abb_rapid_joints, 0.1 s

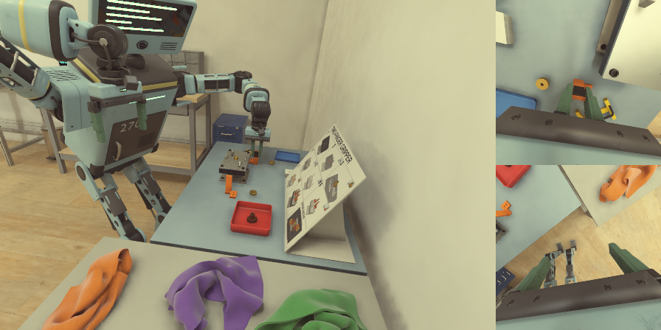R joints 11 135 35 115 133 -81 42, 407 -288 293, 0 0 -100, 0 -100 0, 110. L joints 127 52 -107 103 93 -78 -18, 512 285 54, 0 0 -100, -93 -38 0, 21. Torso joints 388. Base. Camera 988 -684 531, -42 79 -45, 87 50 7
T_ROB_R: MoveAbsJ [11.3,134.8,34.5,114.6,132.8,-81.2,41.7], vmax, fine, tool0;
T_ROB_R: g_MoveTo 110.0;
T_ROB_L: MoveAbsJ [126.6,51.9,-107.3,102.6,92.8,-78.2,-18.1], vmax, fine, tool0;
T_ROB_L: g_MoveTo 21.1;
Set_torso [387.7];
Set_base [0.0,0.0,0.0];

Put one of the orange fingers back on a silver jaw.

T_ROB_L: MoveAbsJ [127.1,52.0,-106.9,102.7,93.3,-79.0,-18.2], vmax, fine, tool0;
T_ROB_L: g_MoveTo 10.2;
